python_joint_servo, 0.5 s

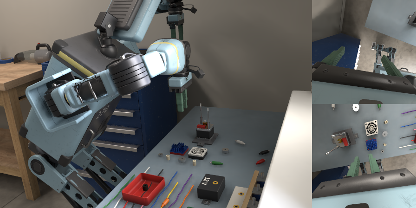R joints 145 20 -93 105 -70 89 91, 444 -32 167, 1 0 -100, -10 -100 0, 28. L joints 58 125 10 113 -45 105 -155, 309 417 342, 0 0 -100, 0 -100 0, 110. Torso joints 282. Base. Camera 783 -1174 599, -34 88 -33, 94 33 -9
right.servo_j([2.539, 0.344, -1.621, 1.839, -1.230, 1.550, 1.582])
right.gripper.move(0.028)
left.servo_j([1.005, 2.187, 0.167, 1.974, -0.777, 1.830, -2.705])
left.gripper.move(0.110)
torso.move(0.282)
base.move(0.000, 0.000, 0.000)

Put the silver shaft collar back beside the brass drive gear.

right.servo_j([2.447, 0.550, -1.754, 2.185, -1.404, 1.408, 1.700])
left.servo_j([1.005, 2.188, 0.168, 1.973, -0.777, 1.831, -2.705])
